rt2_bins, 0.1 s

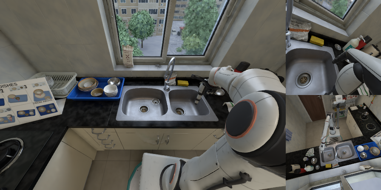R 585 -198 955, -2 2 -100, 88 -48 -2, 133, tips 21 -13 176, 33 139 180, 8 145 178, -14 57 94, -30 56 84. Base. Camera 21 166 1480, 70 9 -71, 13 -99 0

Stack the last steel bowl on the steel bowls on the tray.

0 140 112 128 128 128 121 4 128 128 128 128 128 128 128 128 128 128 128 128 128 128 128 128 128 128
